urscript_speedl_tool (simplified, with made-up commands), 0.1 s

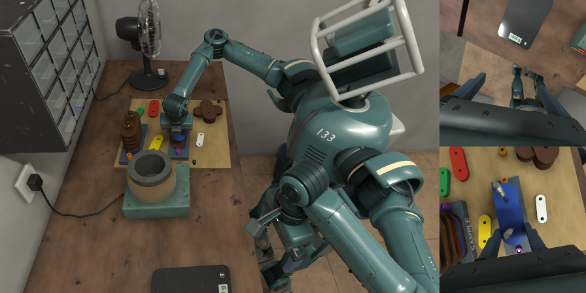R -110 755 783, -2 93 37, 100 1 4, 49. L 158 569 274, 0 100 1, -30 -1 95, 110. Base. Camera 1747, 5 72 69, 100 -6 0

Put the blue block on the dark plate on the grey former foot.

right: speedl(in_tool([-0.041, 0.009, 0.103, 0.00, 0.00, 0.00]), a=5)
right: rq_move(164)
left: speedl(in_tool([0.000, 0.000, 0.000, 0.00, 0.00, 0.00]), a=5)
left: rq_move(0)
set_base([0.000, 0.000, 0.00])
